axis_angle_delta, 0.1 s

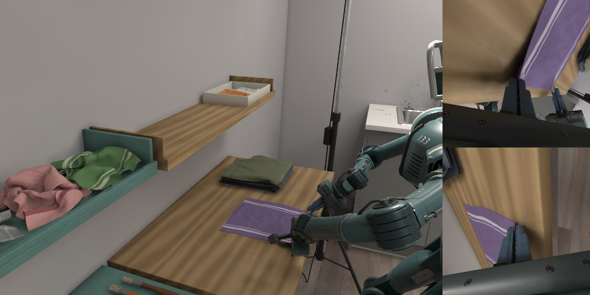R 436 -53 820, 70 6 -71, -71 -6 -70, 2. L 437 198 822, 24 -66 -71, 24 -67 71, 2. Base. Camera 243 1227 1509, 38 -86 -33, -91 -41 1

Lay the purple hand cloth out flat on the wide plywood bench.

right position: -0.3 0.0 -0.2; rotation: -0.66 0.73 -0.19 0.1; gripper: 0.6
left position: -0.2 0.1 -0.2; gripper: 0.0
